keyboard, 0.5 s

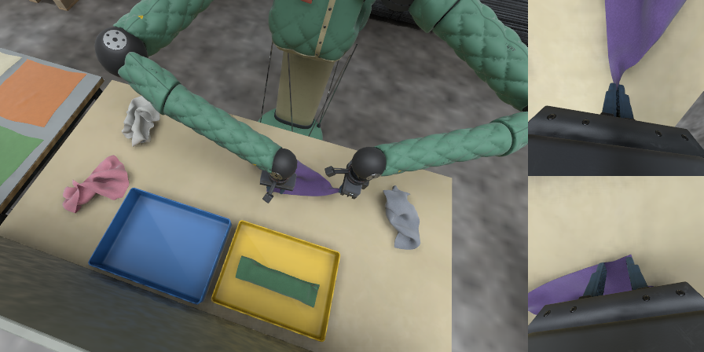R 71 818 300, -1 100 0, -98 -1 21, 36. L 306 783 290, 0 100 0, 32 0 95, 2. Base. Camera 847, 3 92 40, 100 -4 0

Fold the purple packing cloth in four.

R> a2 f14 w1 q1 L> x2
